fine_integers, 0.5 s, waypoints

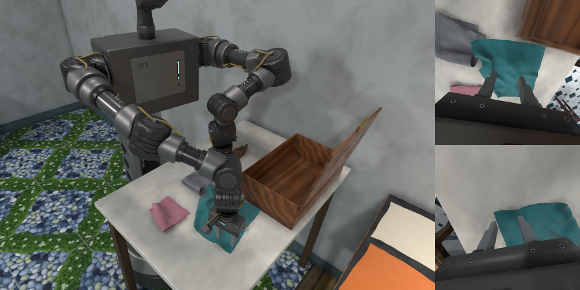R 620 -53 44, -3 7 -100, -94 -33 0, 44. L 463 59 131, 10 1 -99, 98 17 10, 45. Base. Camera 1045 -458 822, -63 52 -57, 61 79 4
62002,-5294,4371,-25259,17987,926,4436,46274,5883,13066,19745,23513,1189,4475,0,0,0

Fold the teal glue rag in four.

62049,-5403,1395,-25233,17978,866,4436,46239,5787,13081,19746,23514,1204,4475,-6,0,1
